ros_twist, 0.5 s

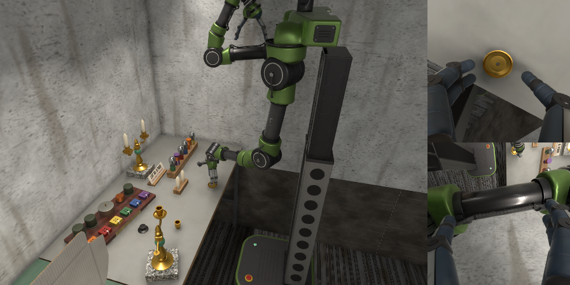R 269 -209 1615, 0 0 -100, 100 0 0, 126, tips 0 -75 146, 12 74 147, -12 74 147. L 427 -22 856, 0 0 -100, 48 -88 0, 67, tips 0 43 145, 12 -42 146, -12 -41 146. Base. Camera 48 1271 1854, 24 -84 -49, -96 -27 -1

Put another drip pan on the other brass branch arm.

right_twist: {linear: {x: 0.000, y: 0.000, z: 0.000}, angular: {x: 0.00, y: 0.00, z: 0.00}}
right_gripper: {position: 0.126}
right_thumb: {thumb_x: 0.000, thumb_y: 0.000, thumb_z: 0.000}
right_index: {index_x: 0.000, index_y: 0.000, index_z: 0.000}
right_middle: {middle_x: 0.000, middle_y: 0.000, middle_z: 0.000}
left_twist: {linear: {x: -0.005, y: 0.000, z: -0.033}, angular: {x: 0.00, y: 0.00, z: -0.03}}
left_gripper: {position: 0.068}
left_thumb: {thumb_x: 0.000, thumb_y: 0.000, thumb_z: 0.000}
left_index: {index_x: 0.000, index_y: 0.000, index_z: 0.000}
left_middle: {middle_x: 0.000, middle_y: 0.000, middle_z: 0.000}
cmd_vel: {linear: {x: 0.000, y: 0.000}, angular: {z: 0.000}}
